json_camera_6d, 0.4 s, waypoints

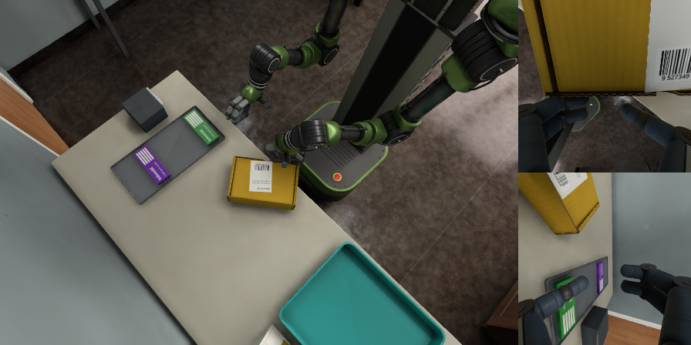R -91 -169 1104, -56 82 8, -20 -3 -98, 40, tips 0 -29 129, 12 28 131, -12 28 131. L 89 -51 1181, -2 36 93, -97 -22 7, 40, tips 0 29 130, 12 -28 131, -12 -28 131. Base. Camera 1943, 2 -33 -94
{"right": {"position": [-0.091, -0.169, 1.104], "rotation": [0.806, 0.565, -0.179, -0.195, -0.033, -0.980], "gripper": 0.040, "thumb": [0.000, -0.029, 0.129], "index": [0.012, 0.028, 0.131], "middle": [-0.012, 0.028, 0.131]}, "left": {"position": [0.089, -0.051, 1.181], "rotation": [-0.229, 0.906, -0.355, -0.973, -0.220, 0.065], "gripper": 0.040, "thumb": [0.000, 0.029, 0.130], "index": [0.012, -0.028, 0.131], "middle": [-0.012, -0.028, 0.131]}, "base": [0.000, 0.000, 0.000]}

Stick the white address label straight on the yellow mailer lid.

{"right": {"position": [-0.091, -0.170, 1.104], "rotation": [0.805, 0.565, -0.179, -0.195, -0.032, -0.980], "gripper": 0.040, "thumb": [0.000, -0.029, 0.129], "index": [0.012, 0.028, 0.130], "middle": [-0.012, 0.028, 0.130]}, "left": {"position": [0.088, 0.019, 1.156], "rotation": [-0.537, 0.782, -0.317, -0.843, -0.512, 0.164], "gripper": 0.040, "thumb": [0.000, 0.029, 0.130], "index": [0.012, -0.028, 0.131], "middle": [-0.012, -0.029, 0.131]}, "base": [0.000, 0.000, 0.000]}
